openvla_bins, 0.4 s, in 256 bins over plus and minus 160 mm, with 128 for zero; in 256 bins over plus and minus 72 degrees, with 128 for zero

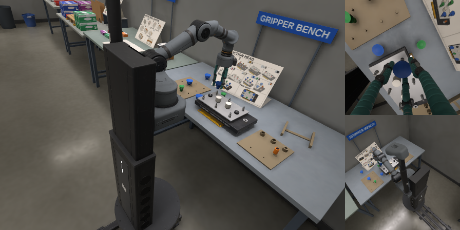R 304 -199 1333, -8 80 59, 61 -43 67, 49. Base. Camera 748, 8 -80 -59

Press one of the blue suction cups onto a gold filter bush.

128 138 135 128 128 128 87 128 128 128
